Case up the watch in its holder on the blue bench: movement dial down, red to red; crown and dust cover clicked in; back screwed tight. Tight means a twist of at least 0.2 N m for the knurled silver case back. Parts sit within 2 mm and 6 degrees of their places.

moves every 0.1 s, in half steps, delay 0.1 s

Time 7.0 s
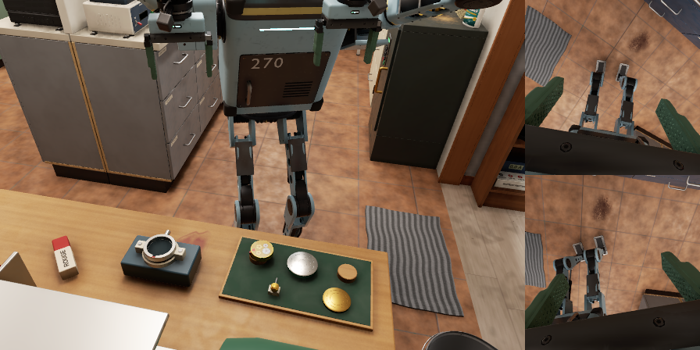C538 R458593457500600500402500481110e395527501 L549585464500600500402500481110e621544484

hold
B503500505
B510501516
B520503531
B530505546
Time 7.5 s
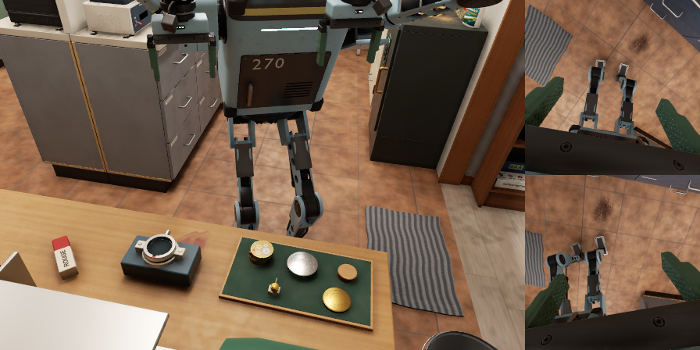C538 R463593451501600500403501477110e399527491 L554585462500600500403500476110e626544485

B537507558
B541508565
B543508568
B543508567
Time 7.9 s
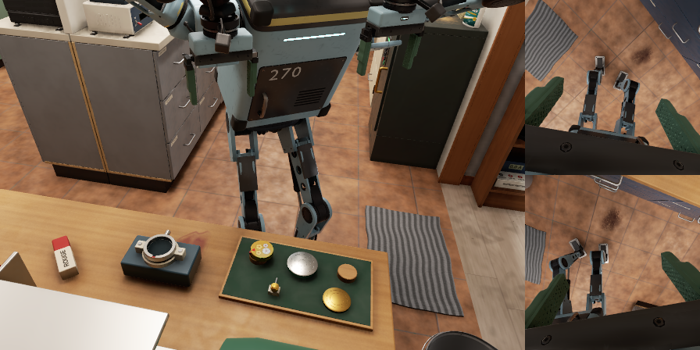C538 R491593426500600501409500458110e420527453 L577585454500600500409500458110e643544492

B540507562
B534506554
B527505543
B518503529
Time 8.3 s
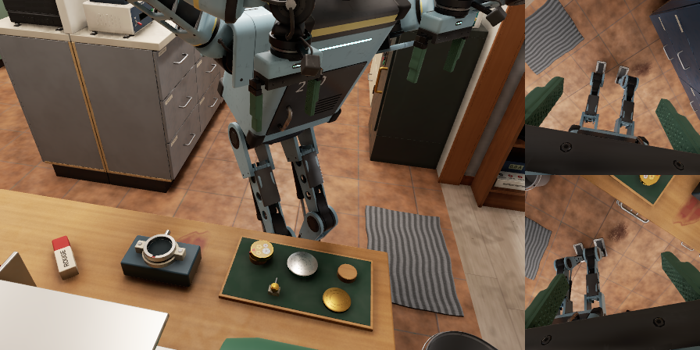C538 R519593409500600501417500444110e443527424 L599585451500600501418500443110e657544499

B508501513
hold
hold
hold
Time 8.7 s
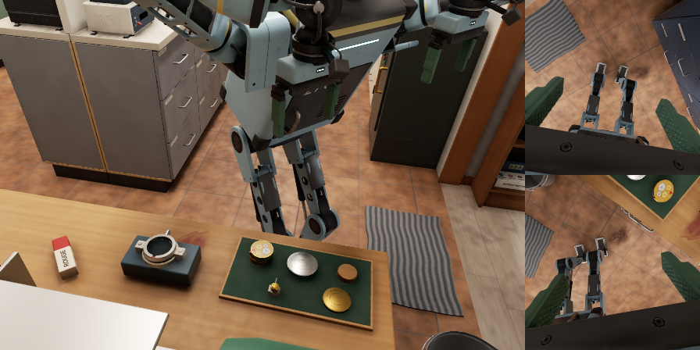C538 R522593407500600501419500442110e447527420 L601585452500600500419500441110e659544501

hold
hold
hold
hold
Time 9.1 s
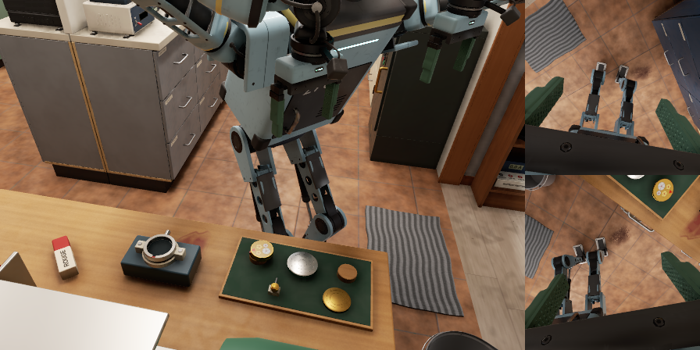C538 R522593407500600501419500442110e447527420 L602585452500600500419500441110e659544501

hold
hold
R493516485500514500460
R484534470500530500460
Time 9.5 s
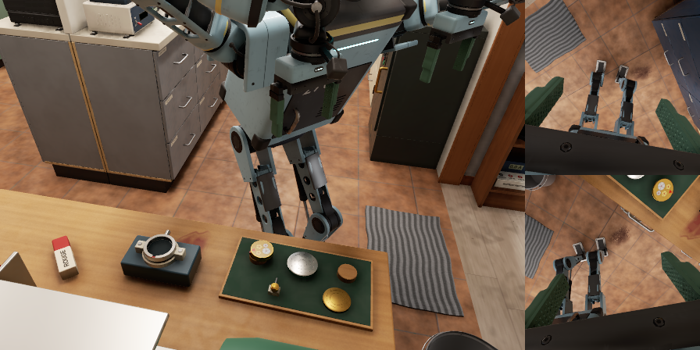C538 R521594406500600501416500445108e446528420 L602585452500600500419500441110e659544501

R477552454500554500460
R472562443498576501462
R472564443498586501500
R474560448499588498500
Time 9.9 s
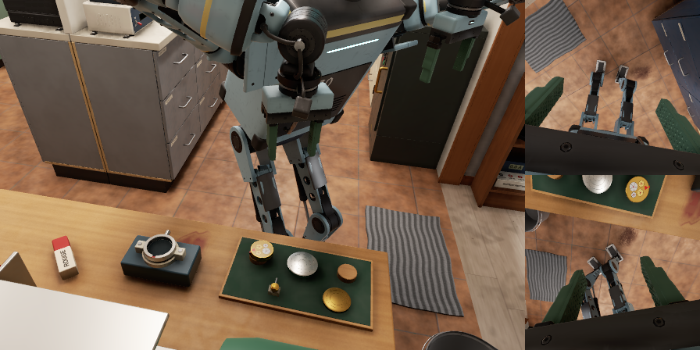C538 R516607395500600501400500494055e446530418 L601585452500600500419500441110e659544501

R475556450499590498500
R474556448498590501500
R473560446498588501500
R473566446500586500500
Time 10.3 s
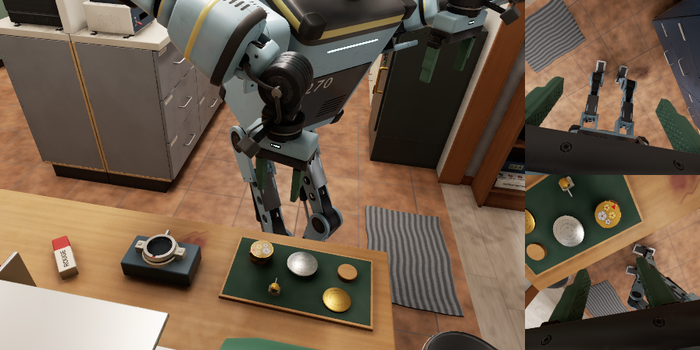C538 R510620384500600500419500559055e449530415 L602585452500600500419500441110e659544501

R476568452500572500500
R481568463499554498500
R490556478497530499500
R496540491e519508483
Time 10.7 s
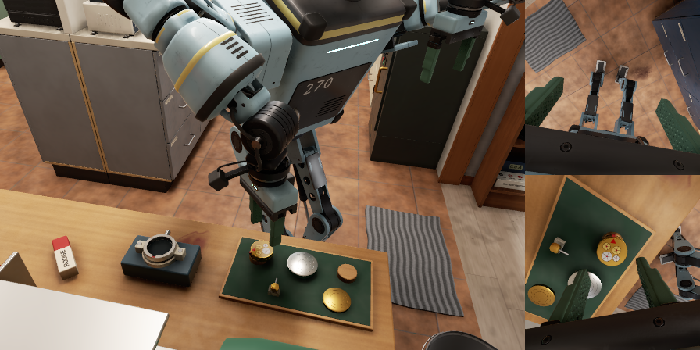C538 R505635375500600500450500587055e454533409 L601585451500600500419500441110e659544501

R502520499500500500500e513502490
hold
hold
hold
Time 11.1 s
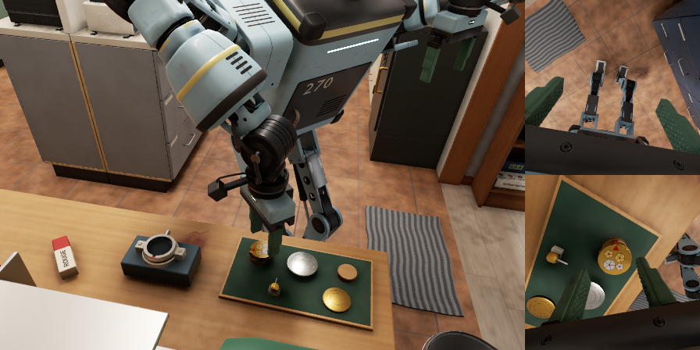C538 R505637375500600500451500587055e455533408 L601585452500600500419500441110e659544501

R496512502
R493526503
R495530502
R498526501
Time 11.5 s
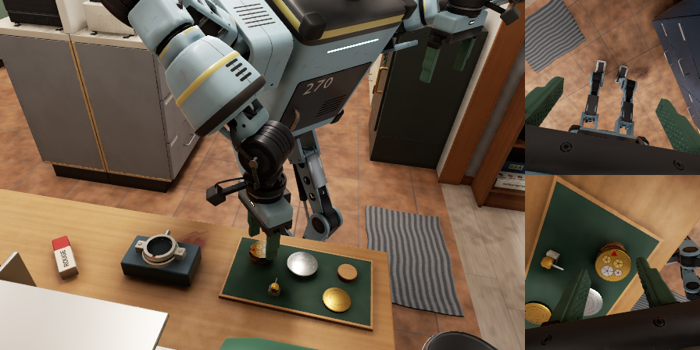C538 R504642376500600500450500587055e456535406 L601585452500600500419500441110e659544501

R498514501
R500504500
hold
R500500500500500500480
hold
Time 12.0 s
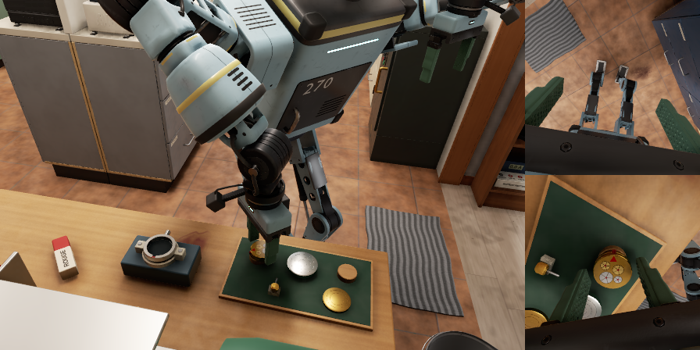C538 R504644376500600500450500587055e456536405 L602585452500600500419500441110e659544501

hold
hold
hold
hold
R500478500500500500490
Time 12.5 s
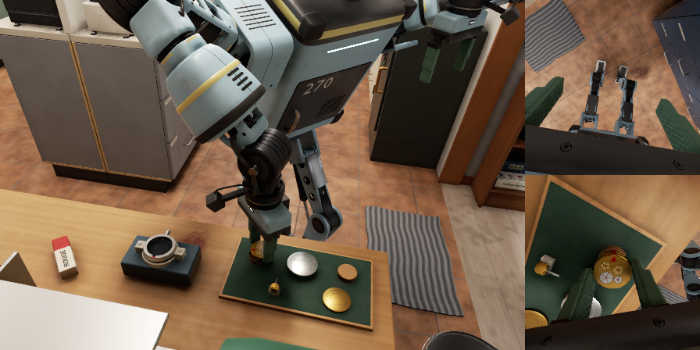C538 R504644376500600500451500587043e456536405 L602585452500600500419500441110e659544501

R498452501
R487424500500496500500
R470410496500488500500
R437430491500462500500e434498557
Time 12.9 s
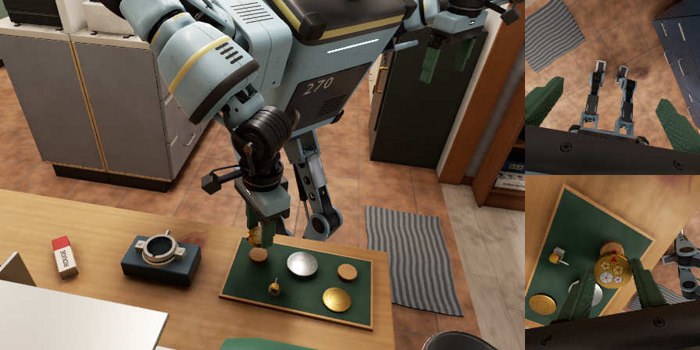C538 R501629375501600500447500585043e448532414 L602585452500600500419500441110e659544501

R408462487499434503500
R401484486499418503500
R404496487501414502500
R406502488501416502500e455524540
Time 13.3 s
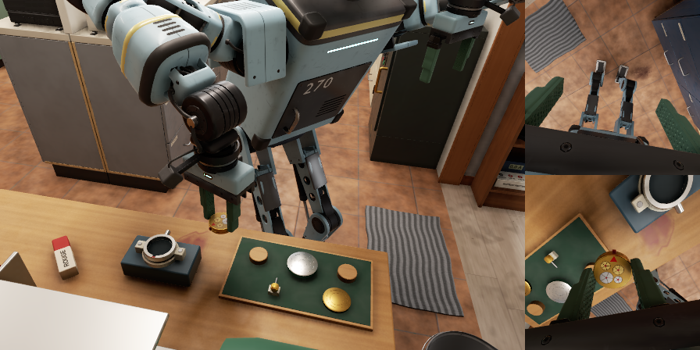C538 R481623373501600500409501542043e432539425 L601585452500600500419500441110e659544501

R408502487499420503500
R411504488499434503500
R418510489501452502500
R444518493501474502500
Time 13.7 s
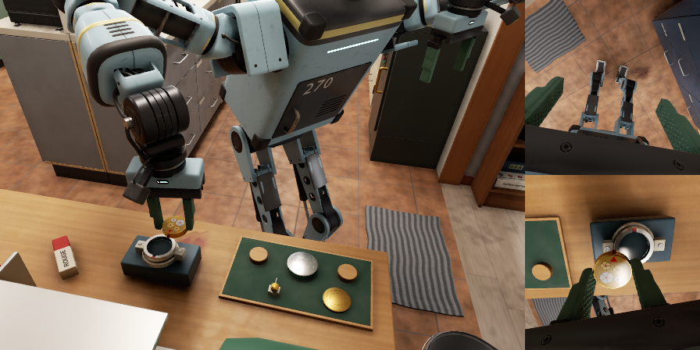C538 R462625370501600500400501494043e425542433 L601585452500600500419500441110e659544501

R473524495
R492516497
R497504499
hold
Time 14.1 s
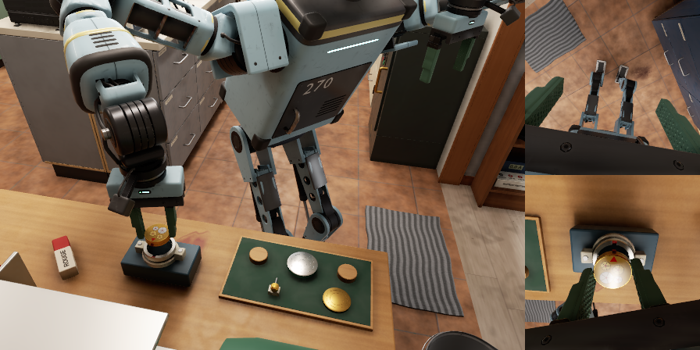C538 R458628370500600500401500490043e425543433 L602585451500600500419500441110e659544501

hold
R501510502500498500500
R501522502
R500526500
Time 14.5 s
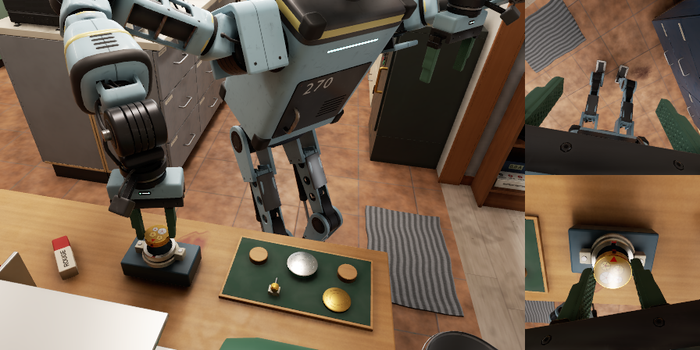C538 R458630370500600500401500489043e425544432 L602585452500600500419500441110e659544501

R500524500
R500522500
R500520500
R500512500
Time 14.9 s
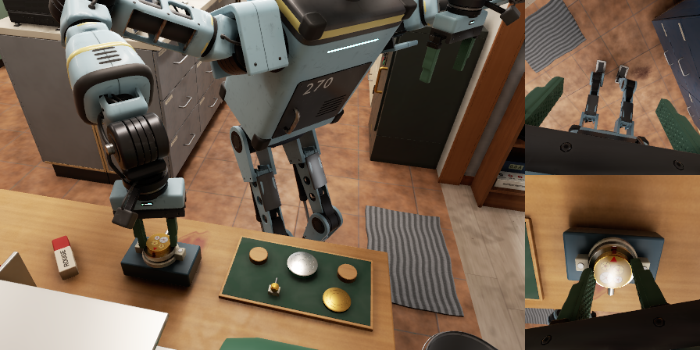C538 R458635370500600500401500489043e425546430 L602585452500600500419500441110e659544501

R500506500
hold
R500500500
R500500500500498500510
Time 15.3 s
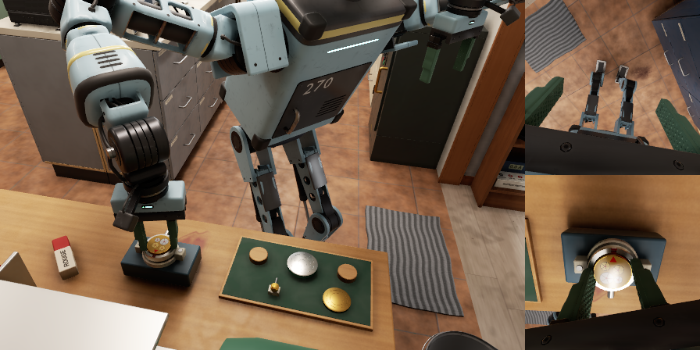C538 R458636370500600500401500489043e425546430 L602585452500600500419500441110e659544501

R500500500500498500507
hold
hold
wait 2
R505476498500502500500
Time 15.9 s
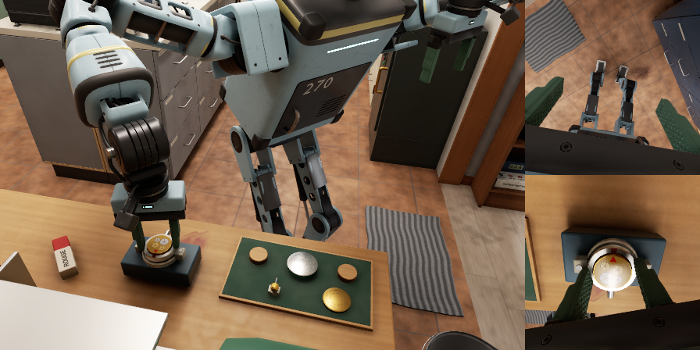C538 R458636370500600500401500488050e425546430 L602585452500600500419500441110e659544501

R520456495500504500475
R560462486500510500500
R595480477500516500500
R592498476500516500500
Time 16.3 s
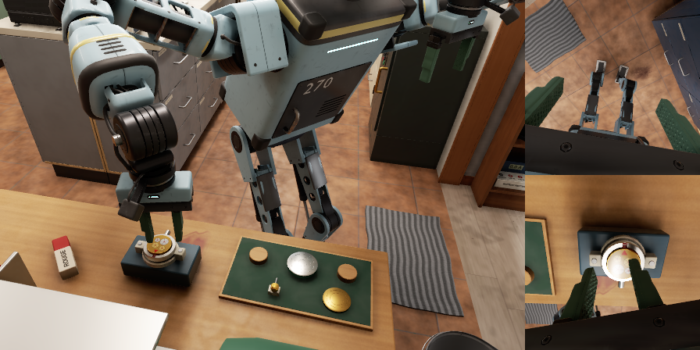C538 R467629368500600500400500494025e427548425 L601585452500600500419500441110e659544501

R571506478500514500500e512552449
R562506483500512500500
R561504483499512498500
R557504485499512498500
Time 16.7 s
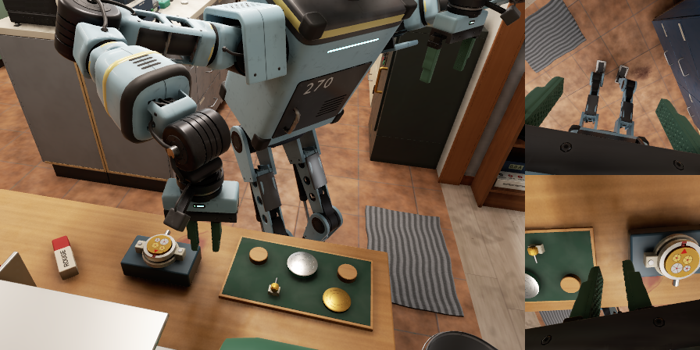C538 R483630363499600500400499505025e430559414 L601585452500600500419500441110e659544501

R554504484499512498500e538482467
R554504484500510500500e554448469
R556504488500510500500
R558508487499510498500
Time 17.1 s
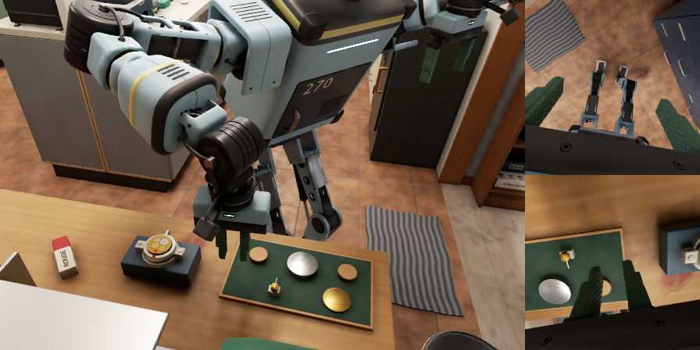C538 R495631360499600500401499514025e441552406 L601585452500600500419500441110e659544501

R567520483499510498500
R570532481500510500500
R549538487
R520536495
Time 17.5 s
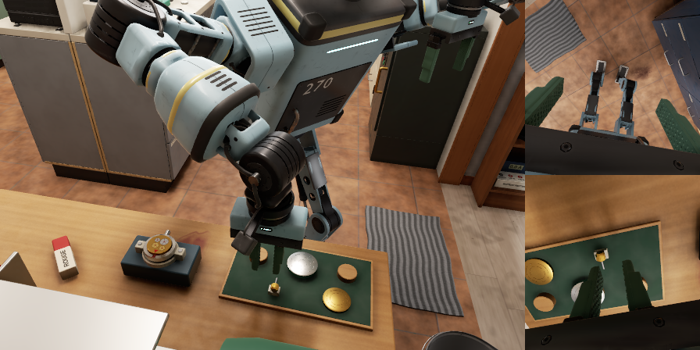C538 R509636356499600500402499521025e456548398 L602585452500600500419500441110e659544501

R502520499
hold
R498500501499500498500
hold
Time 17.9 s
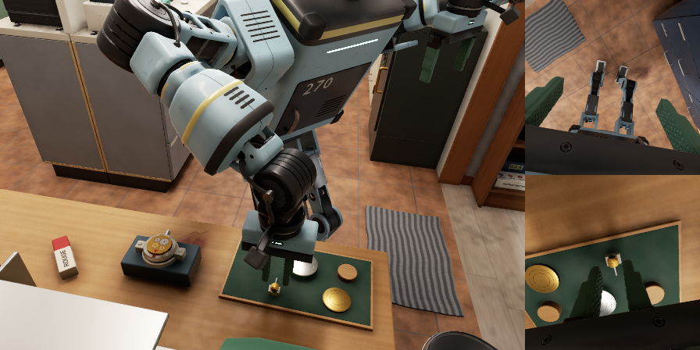C538 R510640356500600500402500521025e456549398 L601585452500600500419500441110e659544501

hold
R499514498
R499526498500502500500
R499530498
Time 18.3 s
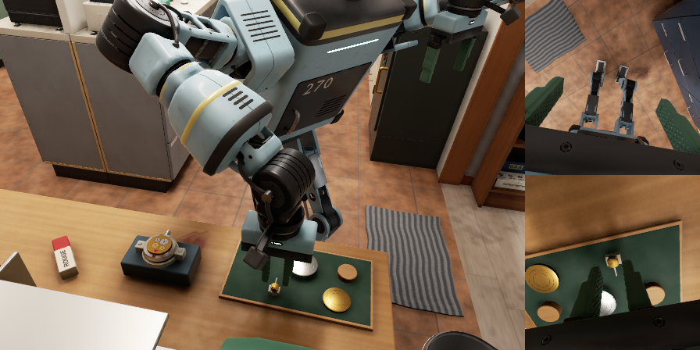C538 R510642356500600500402500521025e457550397 L601585452500600500419500441110e659544501

R499524498
R498514501
hold
hold
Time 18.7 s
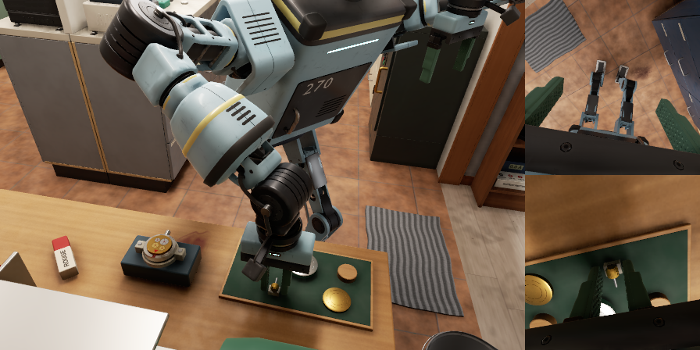C538 R510646356500600500402500522025e457551396 L602585452500600500419500441110e659544501

R500500500500500500482
hold
hold
hold
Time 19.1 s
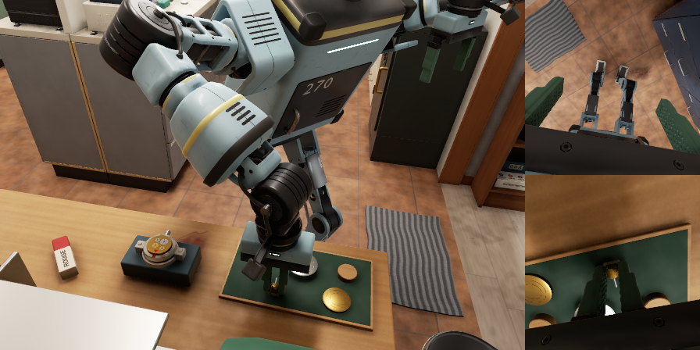C538 R510646356500600500402500522013e457551396 L602585452500600500419500441110e659544501

hold
hold
R500476500500494500500
R495450504500484500500
R476440515500454500500
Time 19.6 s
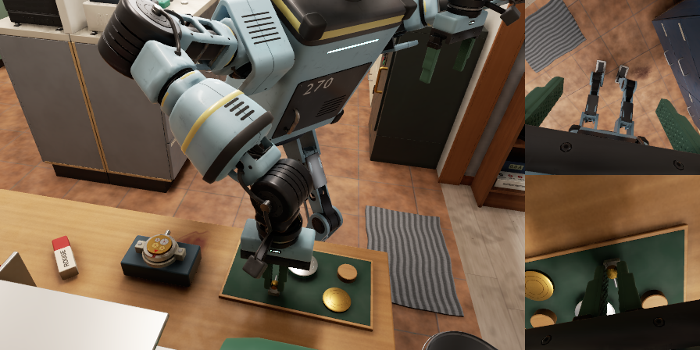C538 R510641356500600500401500516013e455550398 L602585451500600500419500441110e659544501

R457446526501422502500
R449462532501408502500
R447480533501408502500
R450490530501414502500
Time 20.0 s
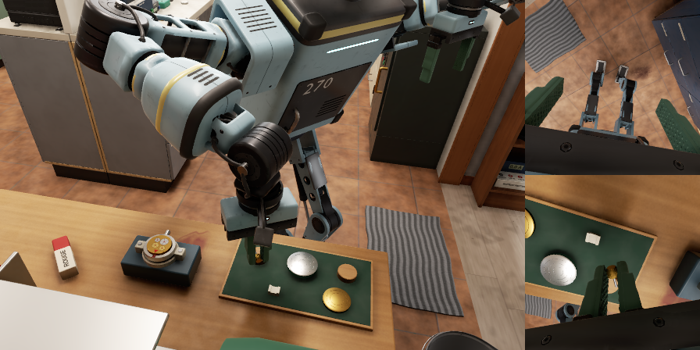C538 R499632362500600500411500454013e439556406 L601585452500600500419500441110e659544501

R457494526499420503500
R462496522499432503500e455564527
R471498518501444502500e469540523
R478498514501452502500e483490521
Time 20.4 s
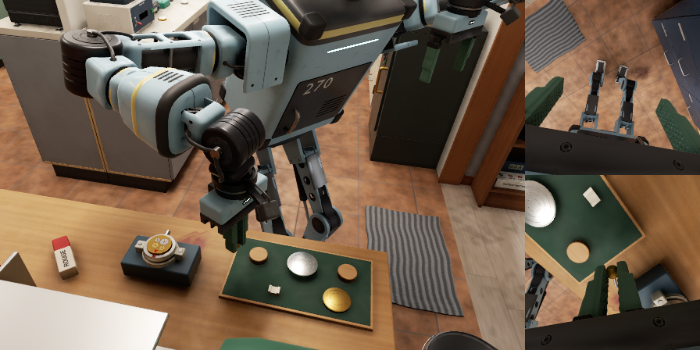C538 R492631367500600500447500415013e429569412 L601585452500600500419500441110e659544501

R478496514501456502500e491448524
R474494516500450500500e493442527
R466496522500432500500e488448536
R457494526500414500500e487450543
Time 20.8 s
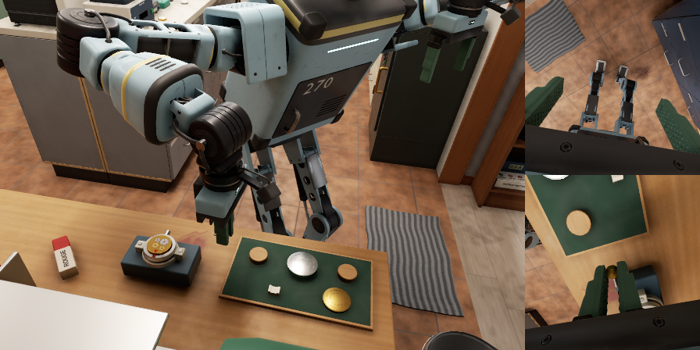C538 R486630371500600500487500401013e427558419 L602585452500600500419500441110e659544501

R453492528501406502500
R452492531501404502500
R451492531500404500500
R449494532500404500500
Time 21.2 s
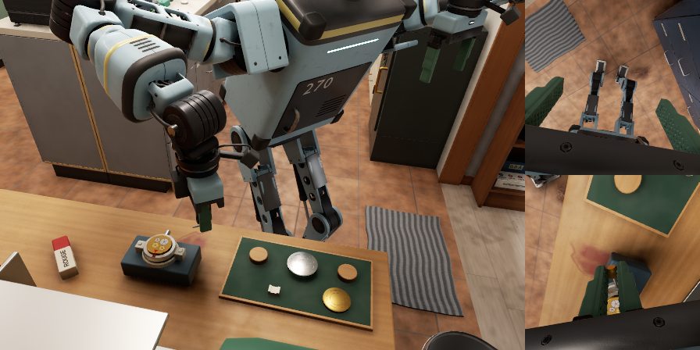C538 R475628378500600500556500417013e423549430 L602585452500600500419500441110e659544501

R444496536499404503500
R444506536501410502500
R452528531501424502500
R463546521500442500500
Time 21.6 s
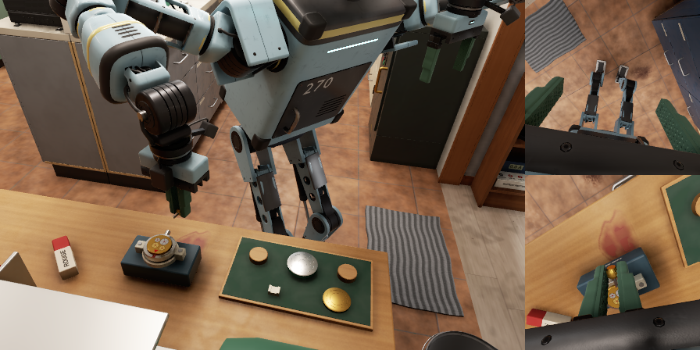C538 R464630386500600500595500469013e420545442 L602585452500600500419500441110e659544501

R481548511500470500500
R495538502
R500520500
hold
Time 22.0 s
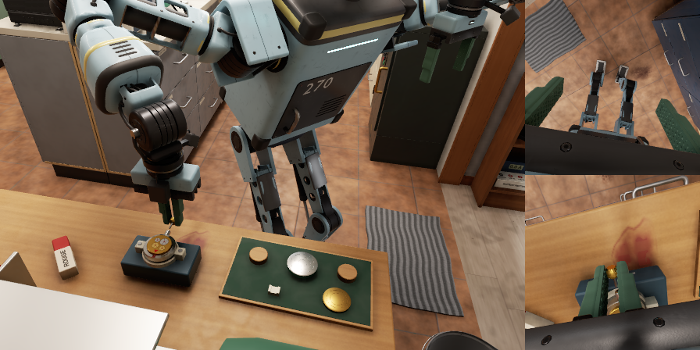C538 R461638387500600500598500482013e419547441 L602585451500600500419500441110e659544501

hold
R498498496
R498500490
R499500489
R499500489
